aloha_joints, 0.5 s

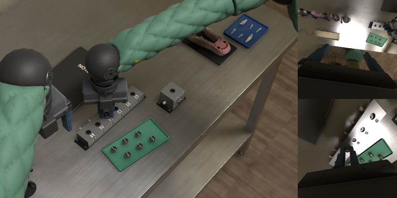R joints 107 18 -105 95 -75 78 -68, 756 94 47, 0 0 -100, -61 -79 0, 15. L joints 127 61 -100 111 115 -104 52, 646 345 306, 0 0 -100, 0 -100 0, 110. Torso joints 481. Camera 152 577 1147, 41 -44 -80, -70 -72 4
[2.217, 1.062, -1.748, 1.938, 1.999, -1.817, 0.901, 1.00, 1.860, 0.309, -1.839, 1.665, -1.312, 1.368, -1.193, 0.13, 0.481]

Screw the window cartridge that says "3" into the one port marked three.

[2.217, 1.062, -1.748, 1.938, 1.999, -1.817, 0.902, 1.00, 1.931, 0.288, -1.930, 1.665, -1.244, 1.298, -0.128, 0.00, 0.481]
